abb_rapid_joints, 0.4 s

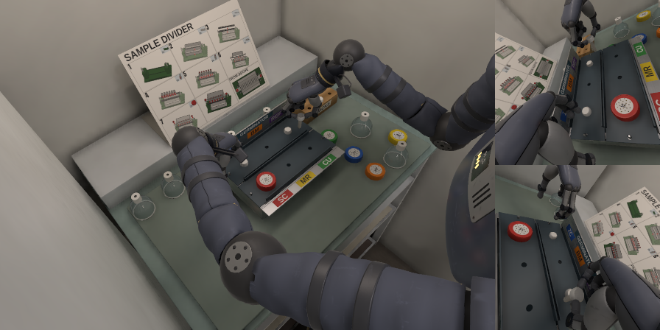R joints 1 18 14 115 35 -85 -22, 465 -314 158, 0 -1 -100, 94 35 0, 10, tips 17 29 107, 18 63 108, 7 45 63, -10 42 56, -22 41 51. L joints 66 1 -79 46 96 -57 -53, 584 -94 148, -5 0 -100, -6 100 0, 68, tips 15 -5 125, 24 -88 125, 7 -88 125, -10 -40 66, -22 -39 60. Torso joints 831. Base. Camera 294 348 836, 29 -53 -80, -91 -40 -6
T_ROB_R: MoveAbsJ [0.9,18.5,13.8,115.1,35.0,-85.0,-22.1], vmax, fine, tool0;
T_ROB_R: g_MoveTo 9.8;
T_ROB_R: Set_thumb [17.2,28.9,106.9];
T_ROB_R: Set_index [17.7,62.9,108.2];
T_ROB_R: Set_middle [6.6,44.7,63.1];
T_ROB_R: Set_ring [-10.2,41.7,56.5];
T_ROB_R: Set_little [-21.8,41.5,51.4];
T_ROB_L: MoveAbsJ [65.9,1.1,-78.6,46.0,96.2,-57.5,-52.9], vmax, fine, tool0;
T_ROB_L: g_MoveTo 68.1;
T_ROB_L: Set_thumb [15.1,-5.2,124.5];
T_ROB_L: Set_index [24.0,-88.4,125.2];
T_ROB_L: Set_middle [6.6,-88.2,125.2];
T_ROB_L: Set_ring [-10.0,-40.0,65.8];
T_ROB_L: Set_little [-21.6,-39.0,59.6];
Set_torso [831.0];
Set_base [0.0,0.0,0.0];

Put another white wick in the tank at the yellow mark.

T_ROB_R: MoveAbsJ [-0.6,13.3,1.7,118.3,26.5,-82.0,-16.7], vmax, fine, tool0;
T_ROB_R: g_MoveTo 0.0;
T_ROB_R: Set_thumb [17.2,32.6,104.6];
T_ROB_R: Set_index [18.7,55.9,104.3];
T_ROB_R: Set_middle [6.6,44.4,63.2];
T_ROB_R: Set_ring [-10.5,41.7,56.5];
T_ROB_R: Set_little [-21.6,42.1,50.7];
T_ROB_L: MoveAbsJ [65.9,1.0,-78.6,45.8,96.2,-57.4,-52.9], vmax, fine, tool0;
T_ROB_L: g_MoveTo 68.6;
T_ROB_L: Set_thumb [15.2,-5.3,124.5];
T_ROB_L: Set_index [23.9,-88.6,125.2];
T_ROB_L: Set_middle [6.5,-87.9,125.2];
T_ROB_L: Set_ring [-10.1,-40.1,65.3];
T_ROB_L: Set_little [-21.0,-39.0,59.1];
Set_base [-0.1,0.0,0.0];
